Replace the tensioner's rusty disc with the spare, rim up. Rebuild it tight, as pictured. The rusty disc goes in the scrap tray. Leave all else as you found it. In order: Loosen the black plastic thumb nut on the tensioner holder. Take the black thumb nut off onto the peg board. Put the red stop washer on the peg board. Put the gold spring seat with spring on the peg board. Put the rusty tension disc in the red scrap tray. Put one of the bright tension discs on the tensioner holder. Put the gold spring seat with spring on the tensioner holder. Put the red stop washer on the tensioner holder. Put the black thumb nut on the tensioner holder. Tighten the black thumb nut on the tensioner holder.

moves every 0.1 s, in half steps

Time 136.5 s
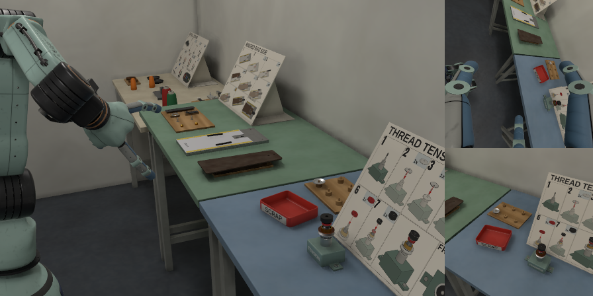C521 R453589495528563573596488474142t500418647i571541647m429541647e388537521

hold
B503498500
B511492500
B523485500
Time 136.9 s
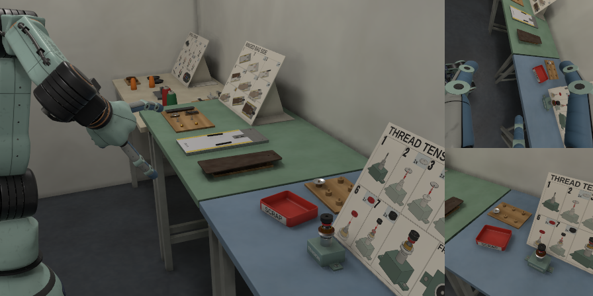C521 R454589495528563573596488474142t500418647i571541647m429541647e391537521

B533478500
B540472500
B545469500
B547468500
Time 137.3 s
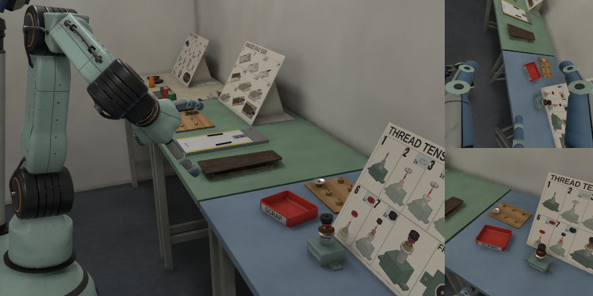C521 R478589496528563573596488474142t500418647i571541647m429541647e411537522

B547468500
B542471500
B535476500
B526482500
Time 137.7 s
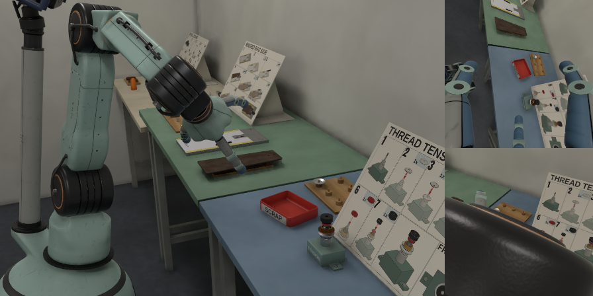C521 R500590498527563573596488474142t500418647i571541647m429541647e433537524

B516489500
hold
hold
hold
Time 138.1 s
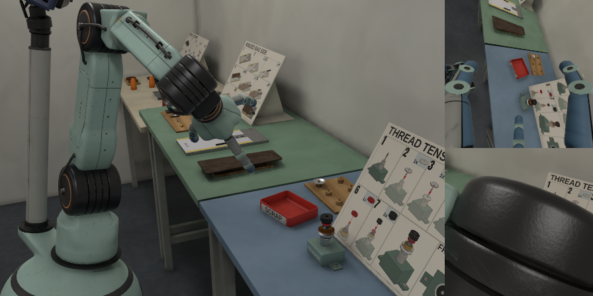C521 R502589498527563573596488474142t500418647i571541647m429541647e438537524

hold
hold
hold
hold
hold
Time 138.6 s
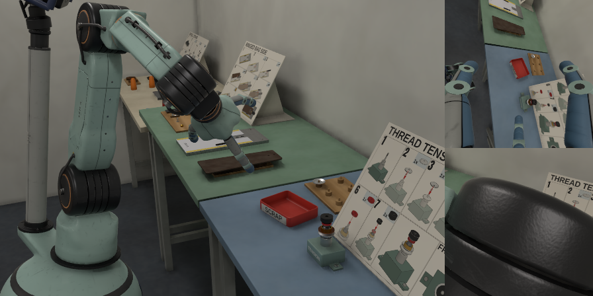C521 R502589498527563573596488474142t500418647i571541647m429541647e438537524

hold
hold
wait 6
R513508501494506501500t500508500i493496500m507496500
R527516500486514503500t500512500i490494500m510494500
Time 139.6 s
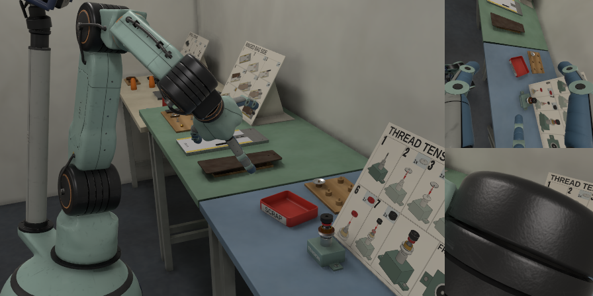C521 R504591498529565570595488471137t500423647i566538647m434538647e438537525

R539522501480520503500t500511500i490495500m510495500
R548526503474524504500t500508499i491495499m509495499
R552526502472524504500t500506500i491495500m509495500
R552526502472524504500t500505500i491494500m509494500
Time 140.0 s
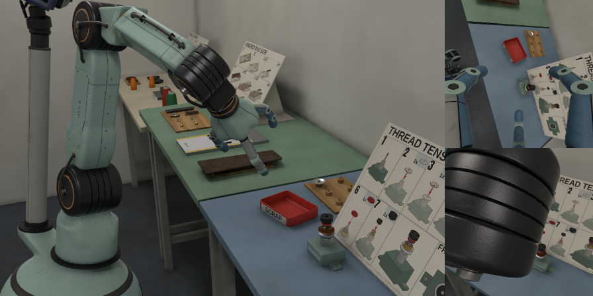C521 R515596498537577552590485458111t500435647i554531647m446531647e435536530

R554526502472526504500t500506500i490494500m510494500
R556528504472528504500t500507500i490494500m510494500
R556532504472526504500t500508500i490494500m510494500
R556536502472526504500t500508500i490494498m510494498
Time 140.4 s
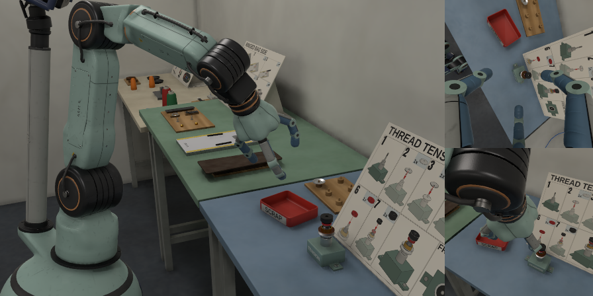C521 R526602498541586531582480447090t500442647i544525647m456525647e433536532

R558542501472526504500t500508500i490494494m510494494
R558546501472526504500t500508500i489494490m510494490
R554548502474524504500t500508500i489494488m511494488
R548548501478520503500t500512494i492496492m508496492
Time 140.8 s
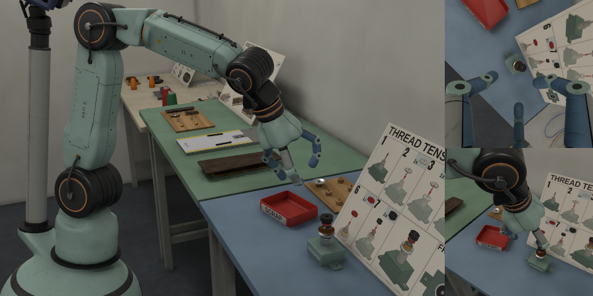C521 R538612497541591506572472437061t500452647i529517637m470517637e436537531

R535540500484514502500t500512490i497499496m503498496
R523530501488510501500t500512488i498499499m502499499
R511516502494506499500t500510493i498499499m502499499
Rt500507500i492495496m509495496
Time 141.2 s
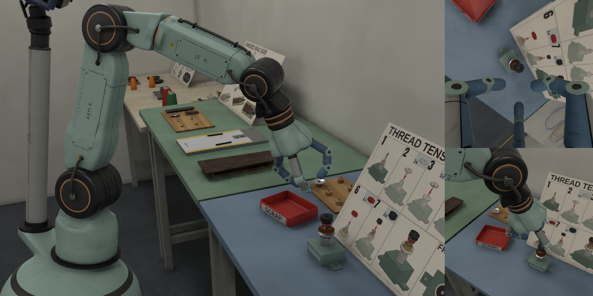C521 R544619497540591494567467434042t500470635i525514633m475514633e440538530

Rt500495504i500499500m501500500
Rt500498499i502501501m498501501
Rt500501496
Rt500505495i495497497m505497497
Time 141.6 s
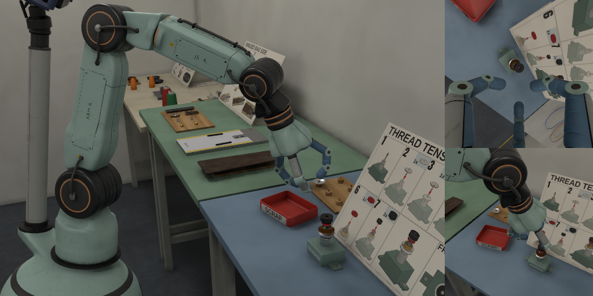C521 R544619497540591494567466434043t500468635i524514633m476514633e440538530

Rt500511495i486492492m514492492
Rt500502498i499499499m501499499
R502502500500500502500t500498500i506504503m493504503
R508508500501500514500t500496502
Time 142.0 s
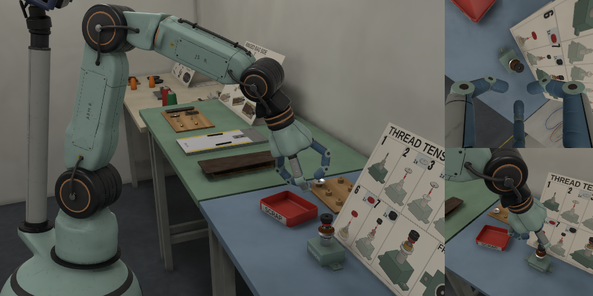C521 R544619497539592495568468434036t500472632i522513631m478513631e441538530

R515516501504500528500t500498501
R525532500504500534500i502501501m498501501
R533546501504500534500
R539556501504500534500
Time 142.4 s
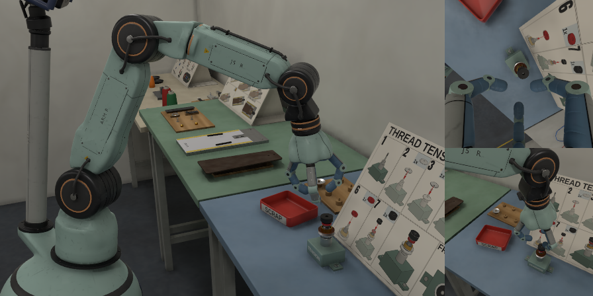C521 R549627498515599498573488433042t500471632i525514632m475514633e457543525

R537558502505500532500
R527558502503500522500
R515554501501500512500
R504540501
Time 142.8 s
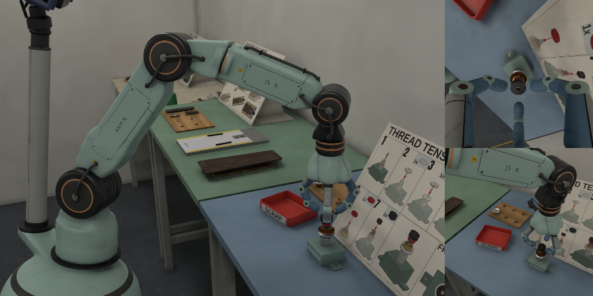C521 R553638498500600499574499433042t500471632i525514633m475514633e473552521

R502528500
R500512500
hold
hold
hold
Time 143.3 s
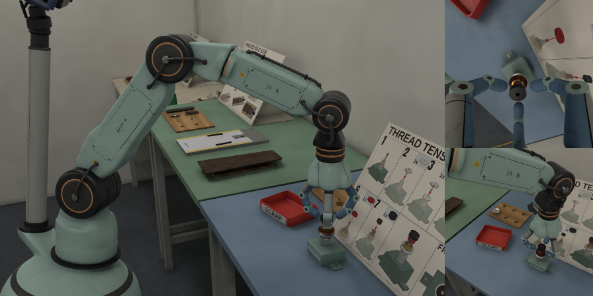C521 R554641498500600500574500433042t500471632i525514633m475514633e474553521

hold
R500500500
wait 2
R500502500
Rt500506500i496497500m504498500
hold
Rt500505500i496498500m504498500
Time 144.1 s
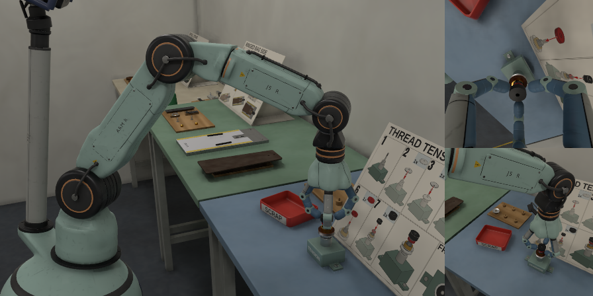C521 R554642498500600500574500433033t500476632i522512633m478513633e474553521

Rt500503500i496498500m504497500
Rt500502500i496498500m504497500
Rt500502500i496498500m504498500
Rt500498500i496498500m505498500
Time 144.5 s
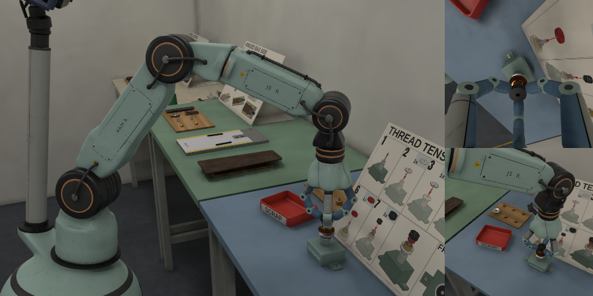C521 R553642498500600500574500433026t500478633i518510633m482510633e474553521

Ri496498500m505498500
Ri500500499m502499500
R498502500t500507497i492495495m507496495
Rt500514493i484491488m515491488
Rt500517490i479488482m520488482
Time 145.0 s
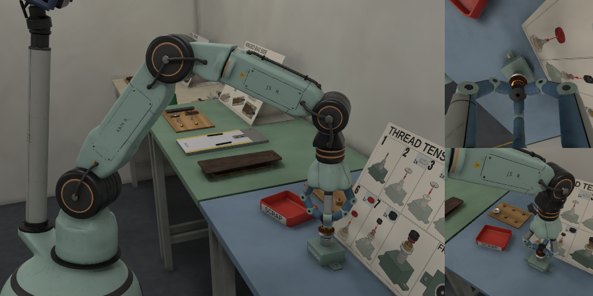C521 R553642498500600500574500433020t500480631i515509632m485509632e474553521

Rt500515491i480488483m519489484
Ri481488484
Ri482488485
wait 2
R500498502502484500500
R500498502502464500500
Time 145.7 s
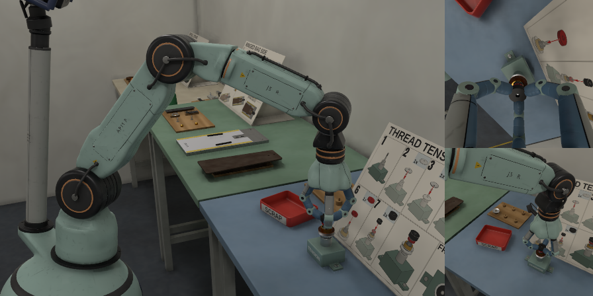C521 R554642498500600501579500439019t500480631i513510631m485508631e474553521

R500498500500434500500
R498498500500406500500i484486485
R498498500502394500500
R498498500502394500500
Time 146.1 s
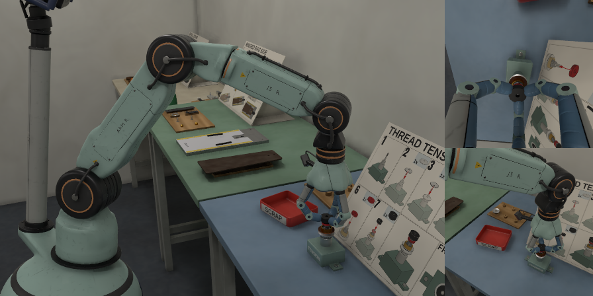C521 R554642498500600501600500502019t500480631i513510631m485509631e474553521

R498498500500392500500
R500498500500390500500
R500498500502390500500
R498498500502392500500
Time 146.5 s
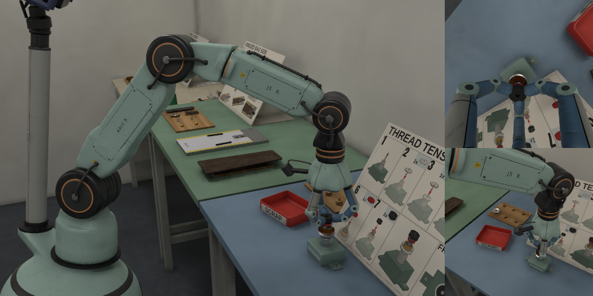C521 R553642499500600500567500574019t500480631i514509631m486509631e474553521

R498498500502392500500
R500498498502392500500
R500498498502392500500
R500498498500394500500
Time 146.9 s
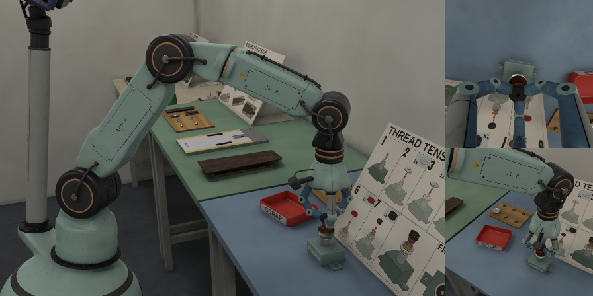C521 R553642499500600500493500600019t500480631i514509631m486509631e474553521

R500498498500392500500
R500498498502392500500
R502498498502394500500
R502498500502402500500t500511493i486489489m514491490
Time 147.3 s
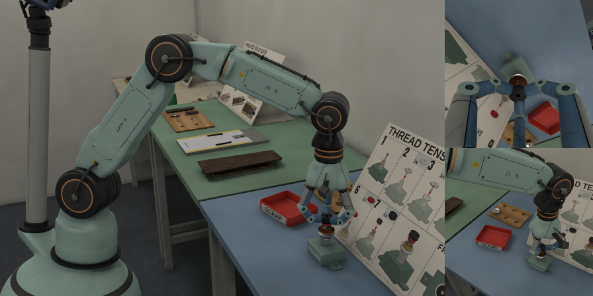C521 R553642498500600500424500565019t500481631i514510631m486509631e473553521

R502498500502438500500t500504498i495496497m505497497
R502498500500488500500t500499500i501500500m499500500
R502498500500546500500t500497500i502501500m498501500
R502500500500590500500t500495500i503502499m496502499
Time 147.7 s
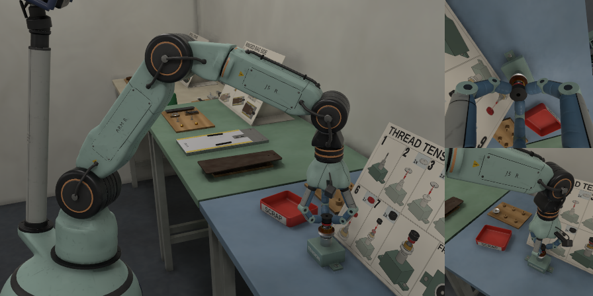C521 R553641498500600500428500569025t500478631i517511632m484511632e473553521

R502500500498608500500m497501499
R500500502498612500500t500499500
R500500502500612500500i502501500m498500500
R500500500500610500500
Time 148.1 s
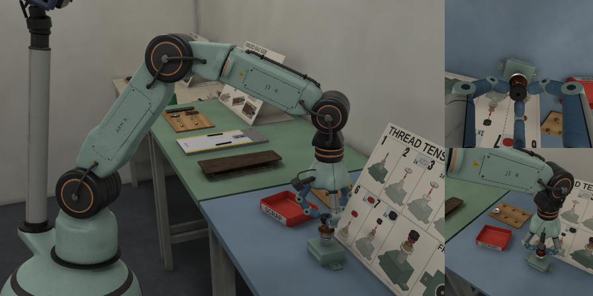C521 R553641499500600500502500600030t500476631i519512631m481512631e473553521

R502500500498612500500t500500501i502500501m498501501
R502500500498612500500t500499501i502500501
R500500500500610500500m498501501
R500500498500610500500m499500501
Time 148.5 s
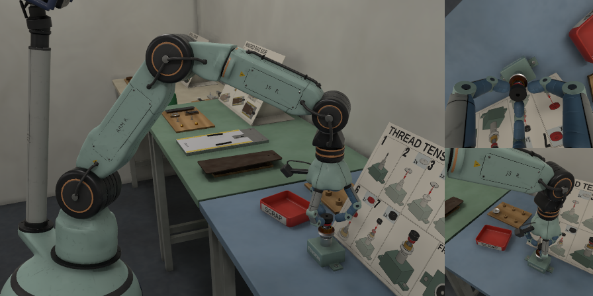C521 R553641498500600500576500565033t500475632i521512632m479513632e474553521

R500500498500612500500
R502500500500608500500
R502500500498608500500
R500500500498612500500
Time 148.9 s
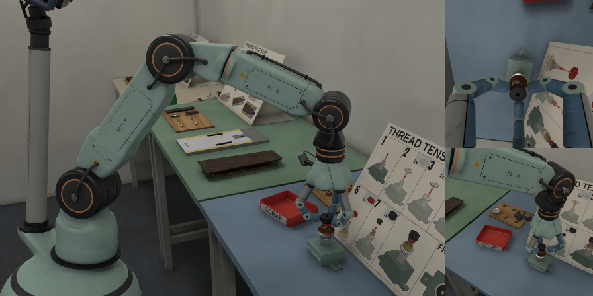C521 R554641498500600500599500488033t500475632i521512632m479513633e474553521

R500500500500610500500
R500500498500610500500
R500500498498610500500
R498500500498610500500
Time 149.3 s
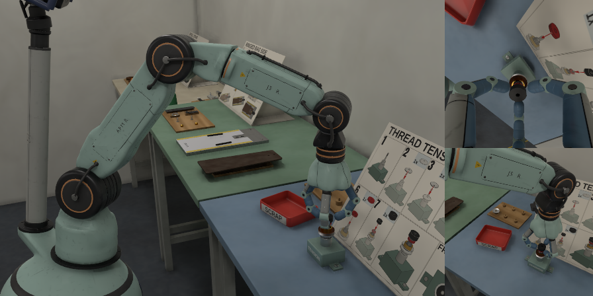C521 R553641498500600500566500425033t500475632i521512632m479512633e474553521

R498500500498612498500
R500500500498612498500
R500500500500608500500
R498500500500610500500
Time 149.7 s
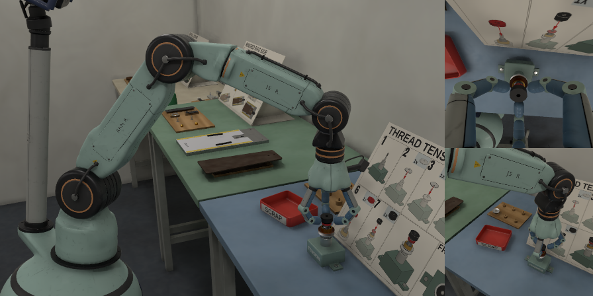C521 R553642498500600500479500402033t500475632i521512632m479512633e474553521

R498500500498612500500
R500500500498612500500
R500500500500610500500
R500500500500610500500
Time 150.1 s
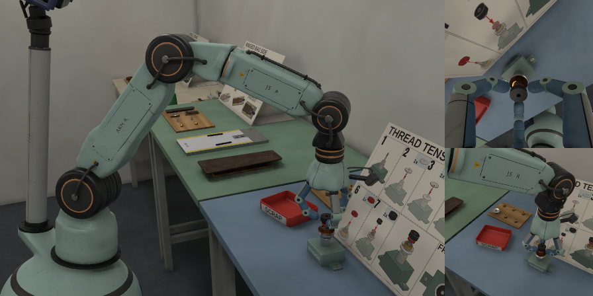C521 R553641498500600501414500449033t500475632i521512632m479512633e474553521

R498500500498612500500
R500500502498604500500
R500500502498564500500
R500500500500522500500
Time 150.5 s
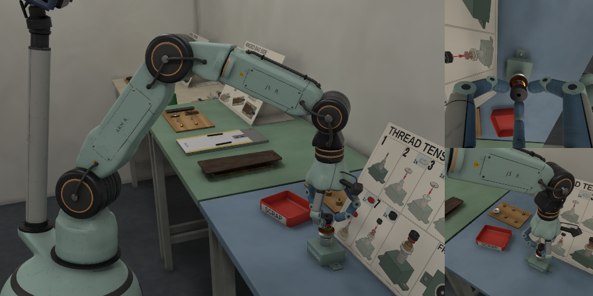C521 R553642498500600500400500508033t500475632i521512632m479512633e474553521

hold
Rt500505500i496498500m504497500
hold
Rt500505500i496497500m505497500
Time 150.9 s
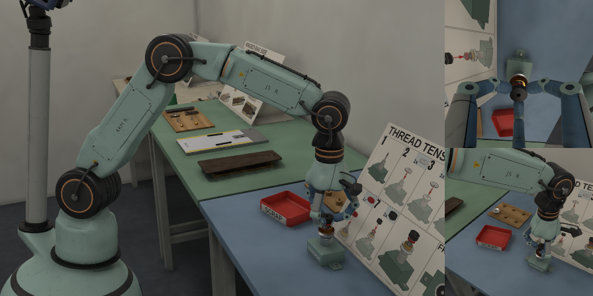C521 R553641498500600500400500508026t500479632i518511632m482510633e473553521

Rt500503500i496497500m505498500
Rt500498500i496497500m500500499
Rt500502498i496498497m505497496
Rt500509494i488493491m513492490
Rt500512493i486492489m516491489
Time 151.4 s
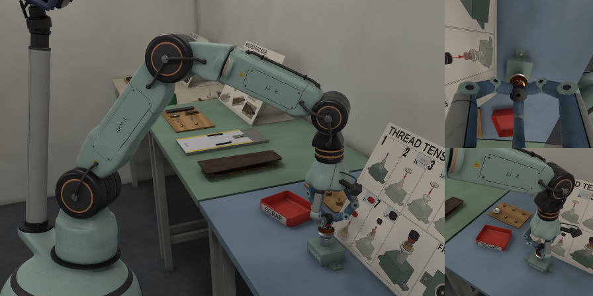C521 R553642498500600500400500508021t500481631i516509632m484509632e473553521

Rt500510494
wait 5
R500496498
hold
Rt500510494i485491489m515492489
Rt500511493i484490487m517491487
R500496498500492500500t500512492i483489486m519490486
R500496498500456500500t500510494i485491489m516492489
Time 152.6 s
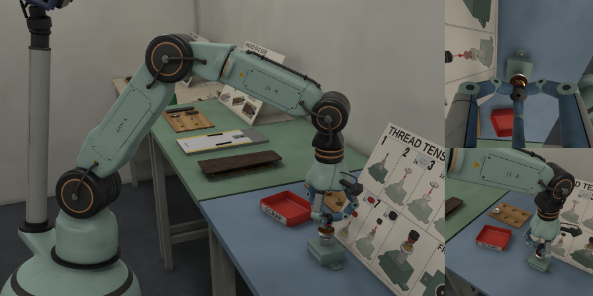C521 R553642498500600500400500501020t500481631i515509631m484508632e473553521

R500496498500418500500t500508495i488492491m514493491
R500496498500400500500t500507496i489493492m512495493
R500496498502394500500t500506496i490494493m511495493
R500498498502396500500t500506497i491494494m511496494
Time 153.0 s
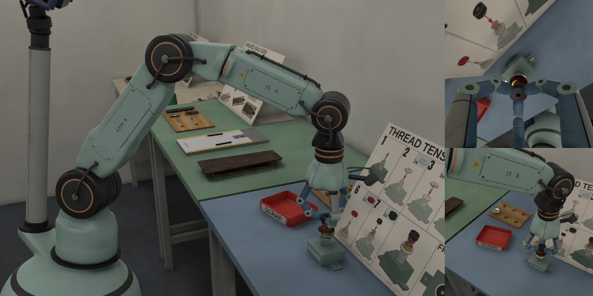C521 R553642498500600500425500434021t500480632i515509632m484508632e473553521

R502498498502396500500t500506497m510496494
R502498500500396500500t500506497i492495494
R502498500500396500500m509496495
R502498500502396500500
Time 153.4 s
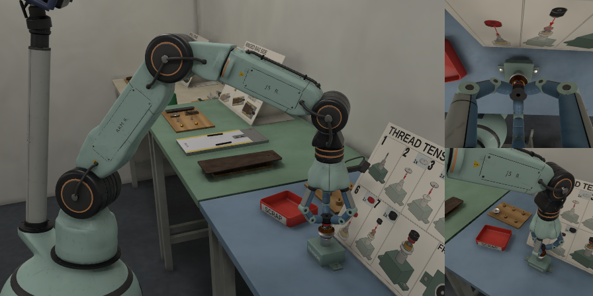C521 R553641498500600500484500401021t500480632i516509632m484508632e473553521

R502498500502398500500t500505497i493495495
R502498500502398500500
R500498500500398500500
R500498502500396500500
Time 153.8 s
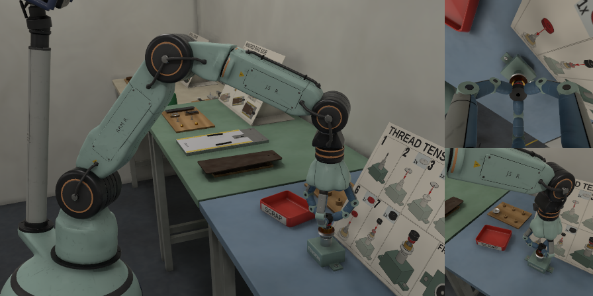C521 R553641498500600500565500424022t500480632i516509632m484508632e473553521

R500498502502396500500
R500498502502398502500
R500498502500396502500
R500498502500396500500
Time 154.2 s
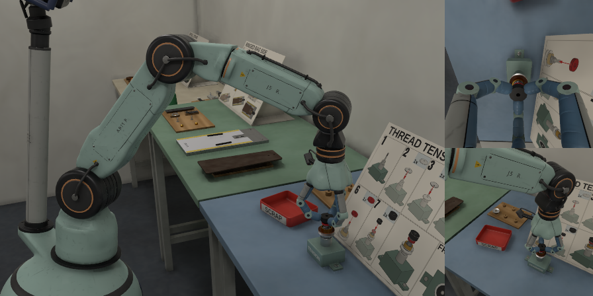C521 R553641498500600500600500492022t500480632i516509632m484508632e474553521

R500498502502396500500
R498498500502396500500
R498498500500398500500
R498498500500396500500
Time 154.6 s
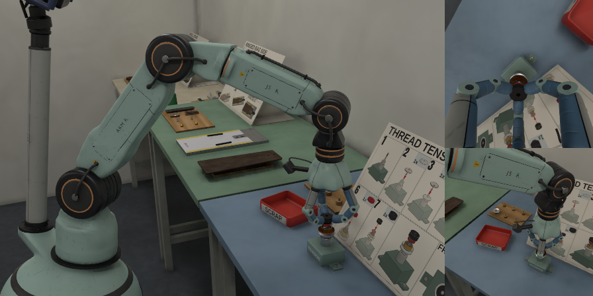C521 R553641498500600500583500556022t500480632i516509632m484509632e473553521

R498498500502396500500
R498498500502396500500
R498498500500394500500
R498498500500396500500
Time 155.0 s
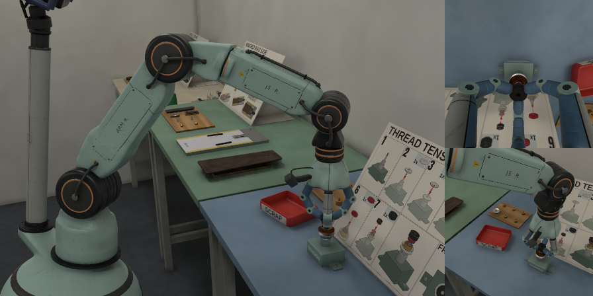C521 R553641498500600500509500600022t500480632i516509632m484509632e473553521

R498498500500398500500m508496496
R498498498500398500500
R498498498500396500500
R500498498500396502500m508496495
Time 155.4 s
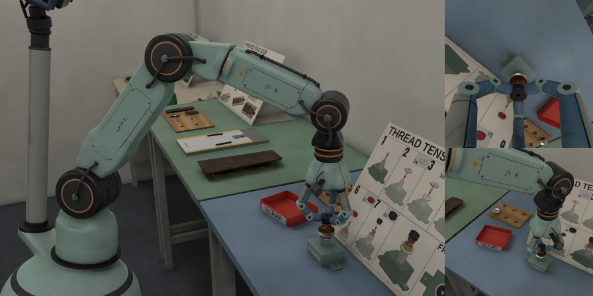C521 R553641498500600500437500578022t500480632i516509632m483508632e473553521

R500498498500406502500t500504498i494496496m506497497
R500498498502442500500t500501499i498499499m502499499
R500498498502488500500t500499500i501500500m499500500
R500498500500544500500t500497500i503501500m498502500
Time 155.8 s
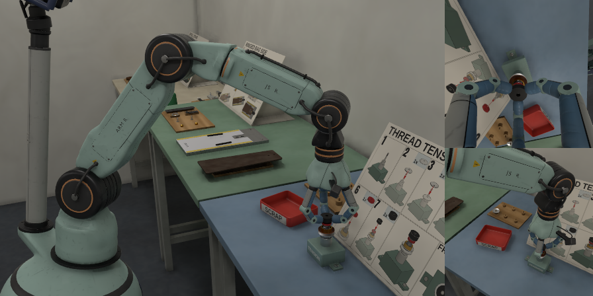C521 R553641498500600501418499557024t500479632i517509633m482509633e473553521

R500500500498588500500t500495500i504502500m497502500
R500500500498606500500
R502500502498612500500t500498500i503502500m497502500
R502500502498610500500
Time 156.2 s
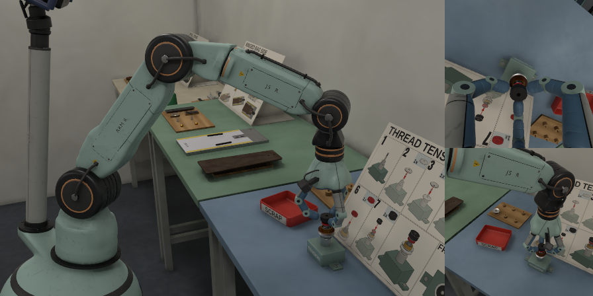C521 R553641498500600500482500598033t500475632i521511632m479511633e473553521

R500500500500610500500
R500500500500610500500
R502500500498612500500
R502500500498612500500
